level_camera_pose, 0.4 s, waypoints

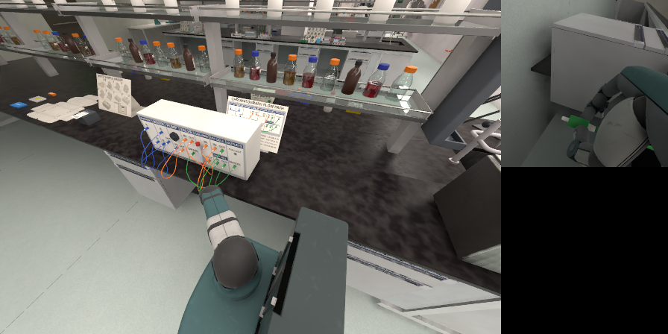R -201 1081 549, 25 55 80, -95 -2 31, 0, tips 18 35 106, 19 56 108, 7 43 64. Base. Head -66 46. Camera 1559, 0 72 70, 100 0 0
R450770387525555580405498531000t500500500i500500500m500500500 B500500500 E500500

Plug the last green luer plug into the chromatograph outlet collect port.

R445753379517572567411483542000t502517490i503483489m500501499 E501500
